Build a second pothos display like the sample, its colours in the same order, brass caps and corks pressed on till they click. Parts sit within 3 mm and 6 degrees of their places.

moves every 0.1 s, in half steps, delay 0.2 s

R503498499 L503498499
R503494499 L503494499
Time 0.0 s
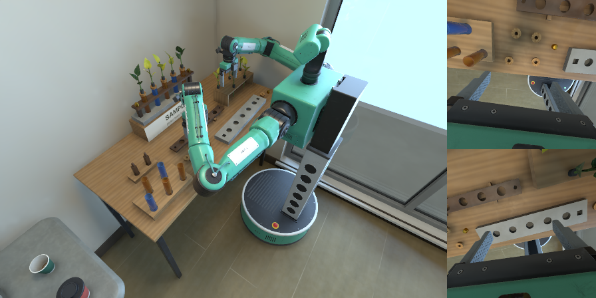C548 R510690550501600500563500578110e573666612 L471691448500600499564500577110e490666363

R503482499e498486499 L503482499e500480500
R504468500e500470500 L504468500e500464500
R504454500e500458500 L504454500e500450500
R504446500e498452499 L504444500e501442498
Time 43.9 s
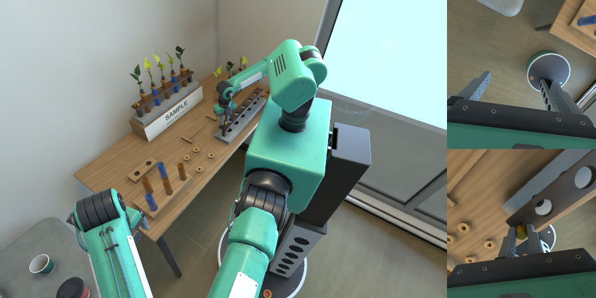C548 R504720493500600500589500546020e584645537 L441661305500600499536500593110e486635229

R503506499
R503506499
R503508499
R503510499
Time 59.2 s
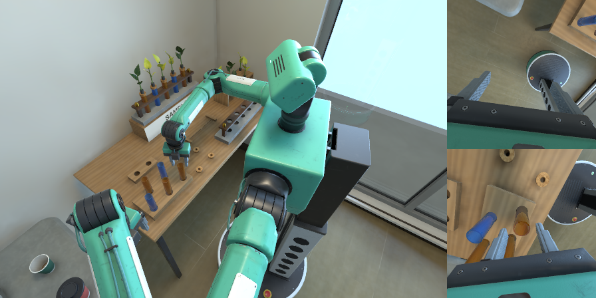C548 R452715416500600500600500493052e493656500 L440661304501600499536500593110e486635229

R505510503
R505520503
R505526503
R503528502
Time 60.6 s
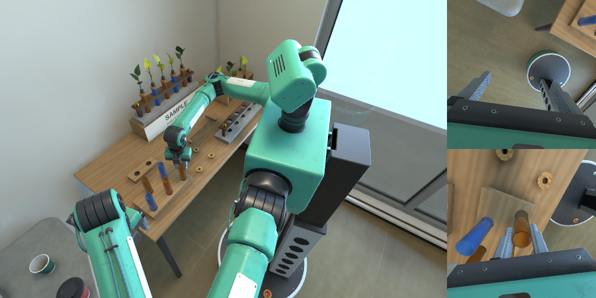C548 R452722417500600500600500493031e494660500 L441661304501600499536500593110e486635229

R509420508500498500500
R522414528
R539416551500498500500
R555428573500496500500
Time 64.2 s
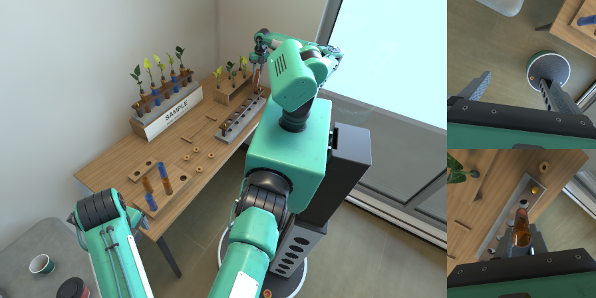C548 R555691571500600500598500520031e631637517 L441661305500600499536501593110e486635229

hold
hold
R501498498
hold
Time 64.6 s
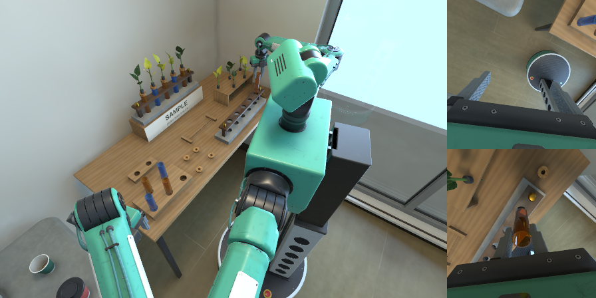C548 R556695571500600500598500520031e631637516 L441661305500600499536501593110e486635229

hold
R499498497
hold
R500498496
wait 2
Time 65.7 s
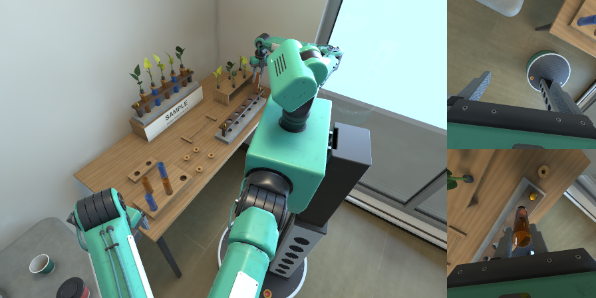C548 R556696571500600500598500520031e631637517 L441661305500600499536501593110e486635229

R501528498
R501538498e494508506
R501550498
R501558498
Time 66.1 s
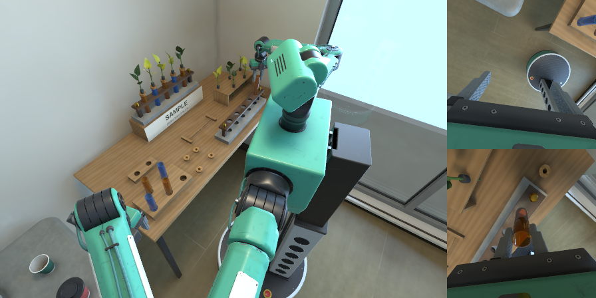C548 R556702571500600500598500520031e631637517 L441661305500600499536501593110e486635229

R502556497
R502546497
R501538498
R501534498
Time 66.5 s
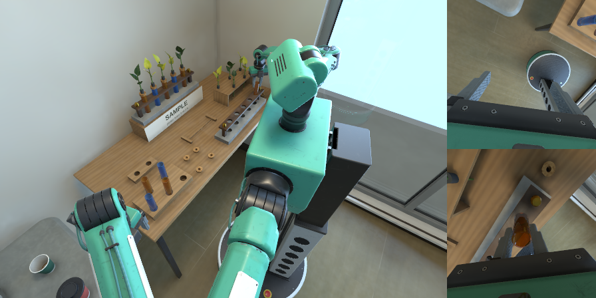C548 R555714571500600500598500520031e629637518 L441661305500600499536501593110e486635229

R501528498
R501518498
R501508498
hold
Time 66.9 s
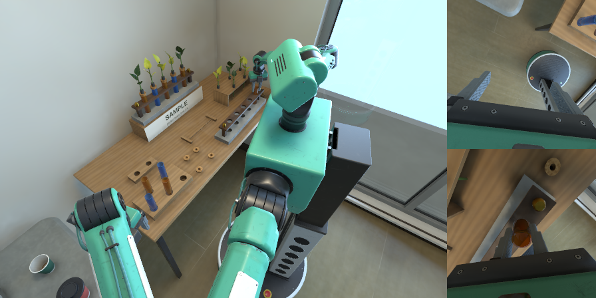C548 R555721571500600500598500520031e628637519 L441661305500600499536501593110e486635229

hold
R503500499500500500521
hold
R501500498
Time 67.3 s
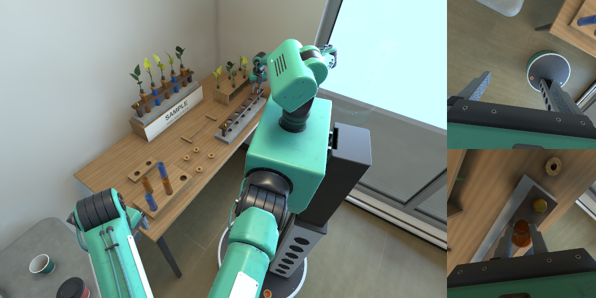C548 R556722571500600500598500520037e627637520 L441661305500600499536501593110e486635229

hold
R502488497
R502470497e509504494
R500450496e509508494
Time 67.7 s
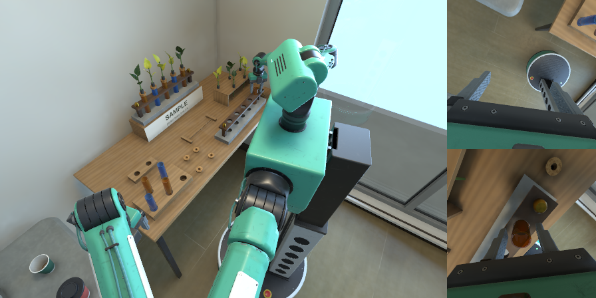C548 R555721571500600500598500520052e628637519 L441661305500600499536501593110e486635229

R497438493500498500500
R485438479
R463446455
R443458433500498500500
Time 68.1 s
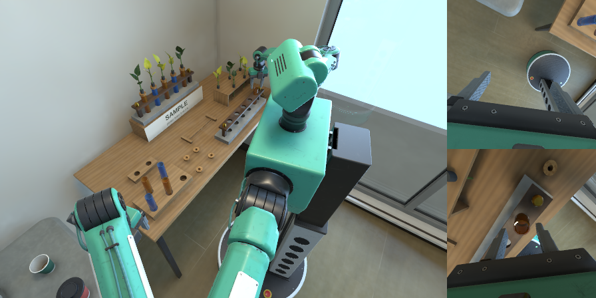C548 R554710569500600500598500521052e630637518 L441661305500600499536501593110e486635229

R432472421500496500500e485504512
R431484415498496499500e476510518
R428492416499496502500
R428496416499494502500
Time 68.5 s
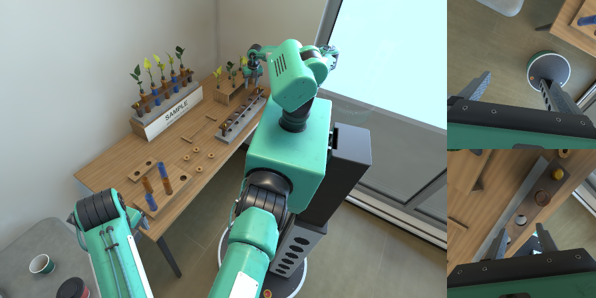C548 R541704554501600501597499523052e627638520 L441661305501600499536501593110e486635229

R428498413
R428500413498496499500
R428502413500496500500
R429504414499494502500
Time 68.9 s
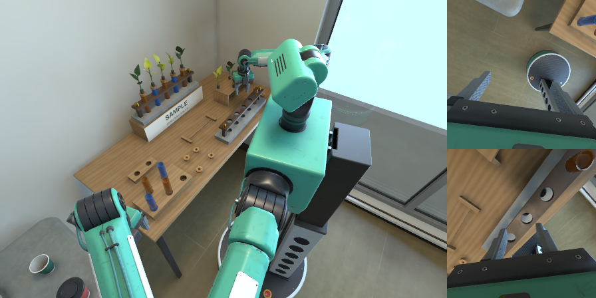C548 R526704535501600500597499526052e618638526 L441661305500600499536501593110e486635229

R429504414
R428504416500496500500
R428502416500494500500
R429502414
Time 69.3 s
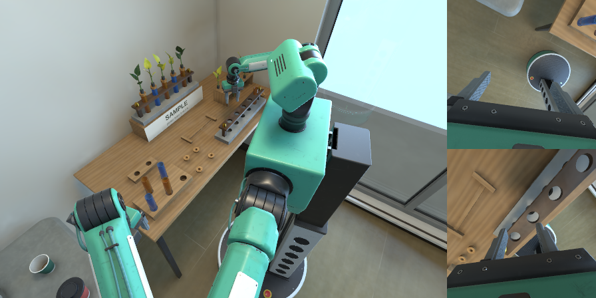C548 R511705517500600501596500529052e602640532 L441661305500600499536501593110e486635229

R429504414499496502500e396510526
R429504414499496502500e388506519
R426502415500494500500
R429502414
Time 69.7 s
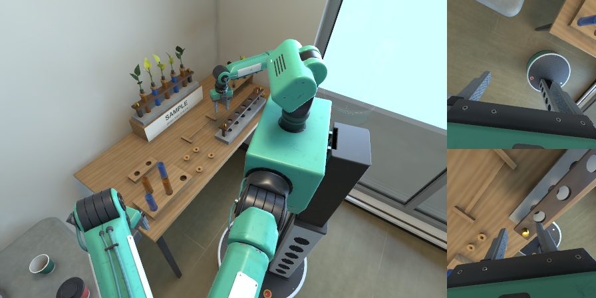C548 R496706499500600501595500532052e580642537 L441661305500600499536501593110e486635229

R429504414499496502500
R429504414499496502500
R428504416500494500500e378508483
R428502416500494500500e377506473
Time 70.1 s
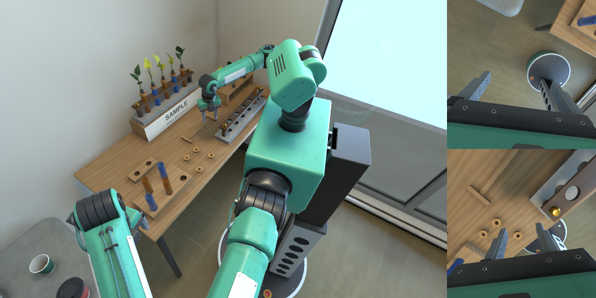C548 R481707481500600500594500535052e555645537 L441661305500600499536501593110e486635229

R428502416499496502500e385504469
R431502415499496502500
R431502415499496502500
R430502417499496502500
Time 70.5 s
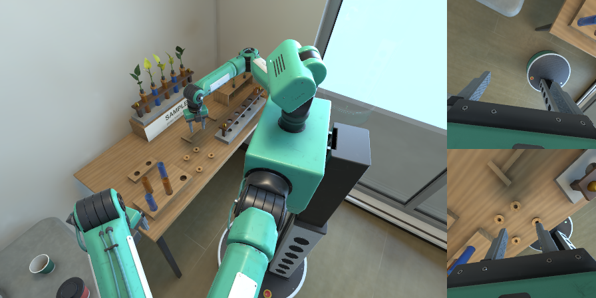C548 R466708463501600500592499539052e530646530 L440661304501600499536501593110e486635229

R430506417500496500500
R430504417500494500500
R431504415499494502500
R430506417
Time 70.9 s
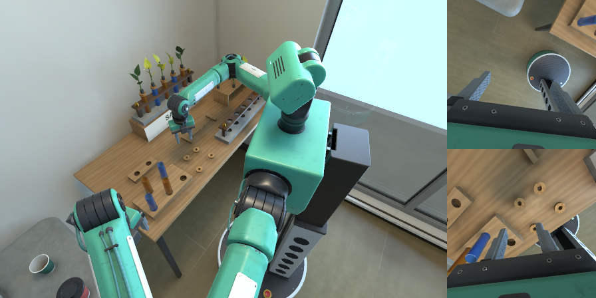C548 R450709445501600501591499542052e509648517 L440661304500600499536501593110e486635229

R430508417499498502500
R434512422
R441514429
R452516445501498503500
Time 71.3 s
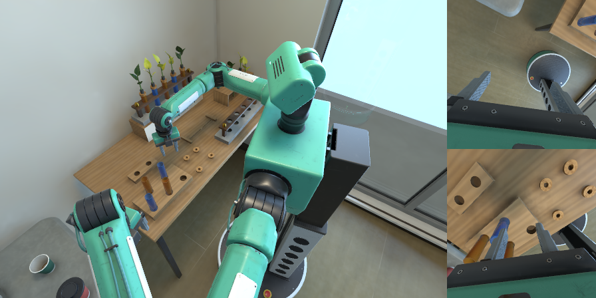C548 R436711427501600500590499543052e492651501 L440661304500600499536501593110e486635229

R469516463
R485514483
R496506495
hold
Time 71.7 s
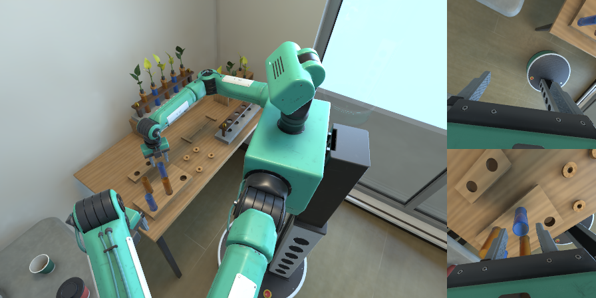C548 R428715417500600501590499544052e486653491 L440661304501600499536500593110e486635229

hold
hold
hold
hold
R504498505
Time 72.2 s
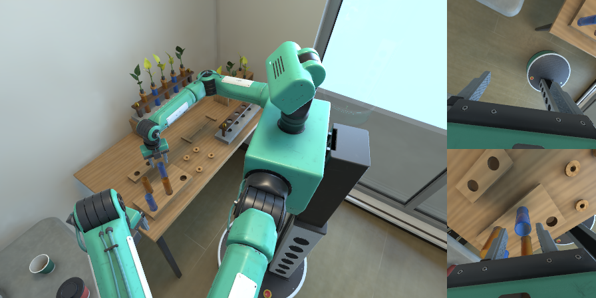C548 R428715417500600500590500544052e485653491 L440661304501600499536500593110e486635229

hold
hold
hold
R506508502
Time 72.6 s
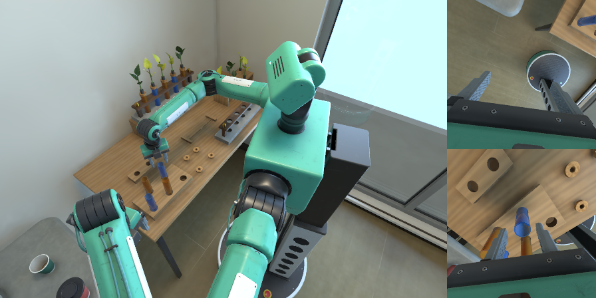C548 R428715418500600500590500544052e486653491 L440661304501600499536500593110e486635229

R507518500
R506528502
R503530502
R503524502
R503516499500500500460
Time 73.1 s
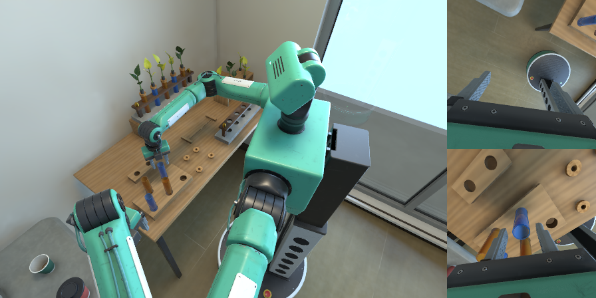C548 R429719418500600500590500544052e486655491 L440661304501600499536500593110e486635229

R503508499500500500460
R502504501500500500460
R503502502500500500490
R503502502500500500490
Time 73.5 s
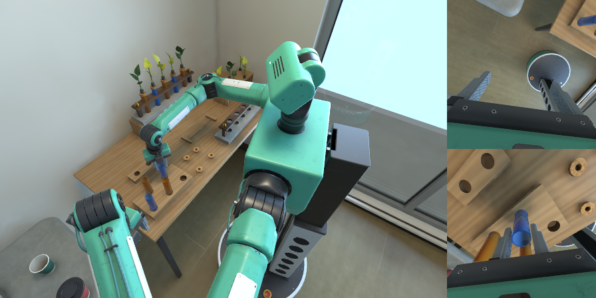C548 R429723418500600500590500544031e486657491 L440661304501600499536500593110e486635229

R503502502500500500490
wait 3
R503482502
R503462502
R503440502
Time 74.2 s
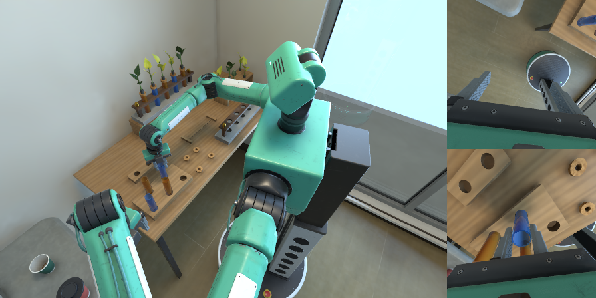C548 R429722418500600501590499544031e486656491 L440661304501600499536500593110e486635229

R508430505
R520420520
R537418538
R555428559
